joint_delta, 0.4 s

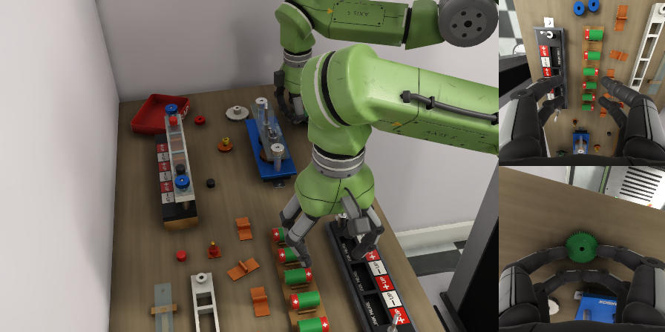R joints 26 -20 22 89 144 111 14, 340 -324 6, -1 0 -100, -24 97 0, 37, tips 18 -26 131, 18 27 131, -18 8 125, -18 -7 125. L joints -5 -26 57 78 126 141 -49, 421 166 151, -1 0 -100, 100 1 -1, 56, tips 18 36 147, 18 -36 147, -18 -36 147, -18 36 147. Torso joints 829. Base. Camera 587 585 683, -11 -74 -66, -98 17 -3

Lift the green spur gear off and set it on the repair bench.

R499499500500501498499505t500497500i500503500m500503500r500496500 L500500500500500500500501t500501500i500499500m500499500r500501500 B500500500
